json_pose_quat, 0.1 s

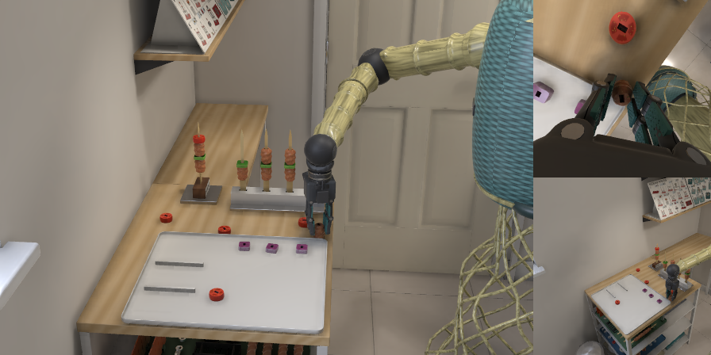R 578 -19 45, -1 0 -100, -93 -36 1, 31. Base. Camera 287 1757 1049, 22 -88 -43, -97 -24 0
{"arm": {"position": [0.578, -0.019, 0.045], "rotation": [0.001, 0.824, -0.566, -0.004], "gripper": 0.031}, "base": [0.000, 0.000, 0.000]}

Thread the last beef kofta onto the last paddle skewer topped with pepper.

{"arm": {"position": [0.592, -0.027, 0.080], "rotation": [-0.001, 0.837, -0.548, -0.002], "gripper": 0.021}}
